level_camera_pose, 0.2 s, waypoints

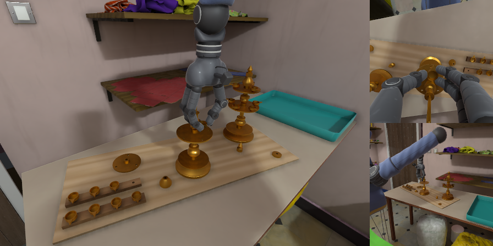R 58 253 467, 0 100 0, -90 0 -44, 18, tips 0 -21 177, 15 20 179, -15 20 178. Camera 478, 1 49 87, 100 -2 0
R515563367500600500410500456018t500500500i500500500m500500500

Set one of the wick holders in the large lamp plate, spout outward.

R516569367500600500409500458003t500506498i500495499m500496498
